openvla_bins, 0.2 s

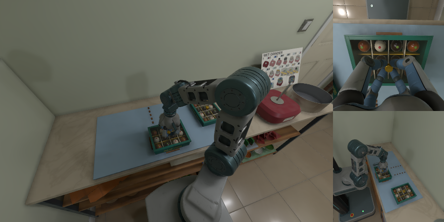R 13 119 749, -2 68 73, -89 -34 30, 15, tips 0 -17 157, 18 0 158, 0 17 158, -16 0 157. Base. Camera 705, 0 -69 -73

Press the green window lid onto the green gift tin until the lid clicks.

128 129 129 128 128 128 1 128 128 128 128 128 128 128 128 128 128 128 128 128 128 128
